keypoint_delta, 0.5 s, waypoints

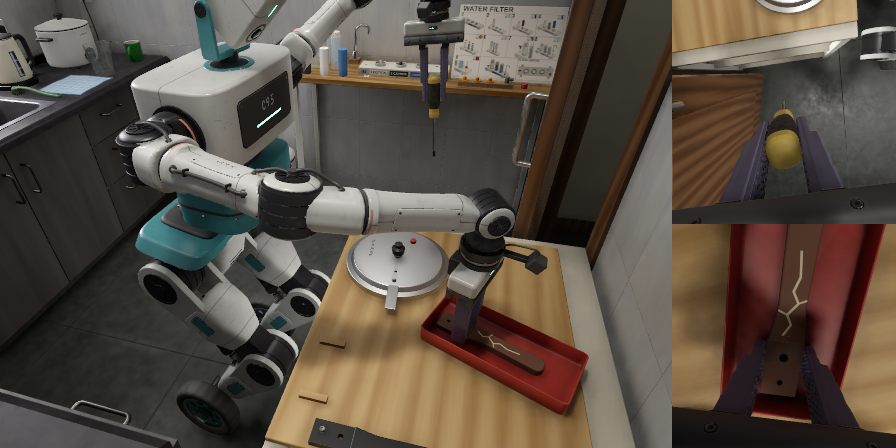R 222 655 559, 0 100 0, -62 0 -79, 39. L 224 392 1044, 8 99 -12, -96 11 26, 29. Base. Camera 686, -2 59 81, 100 3 0

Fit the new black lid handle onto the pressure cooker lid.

R500494500509500512491500488 L500500500527496493473502507 B500500500
